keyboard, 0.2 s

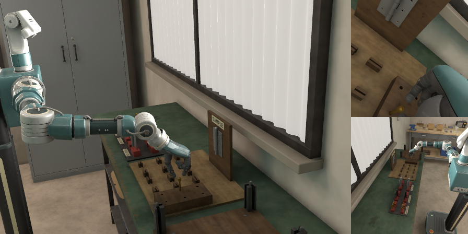R -23 598 1145, 1 100 0, 95 0 32, 10, tips 15 29 124, 15 65 126, 6 44 74, -10 40 66, -21 39 59. Base. Camera 1490, -2 33 95, 100 6 0

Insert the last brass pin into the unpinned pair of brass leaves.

> f11 x1
